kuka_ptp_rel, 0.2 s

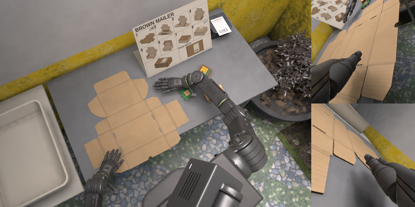R joints 20 34 -16 59 96 -54 -83, 542 -301 772, 20 25 -95, 61 72 32, 25, tips 47 87 62, 22 121 81, 4 129 86, -15 122 82, -34 104 70. L joints 2 51 -35 116 50 -48 -20, 383 175 808, 4 2 -100, -55 84 0, 24, tips 46 -87 62, 22 -118 85, 3 -129 86, -15 -121 82, -34 -104 70. Torso joints 780. Base. Camera 145 100 2050, 28 -22 -93, -62 -78 0

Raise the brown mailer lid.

R: PTP_REL {A1 -0.06, A2 0.02, A3 0.04, A4 0.07, A5 0.01, A6 -0.01, A7 0.01}
R: SET_index({index_x 0.0, index_y -0.6, index_z 1.9})
L: PTP_REL {A1 -2.54, A2 1.36, A3 -2.56, A4 4.76, A5 -2.57, A6 0.39, A7 -2.75}
L: GRIP(23.6)
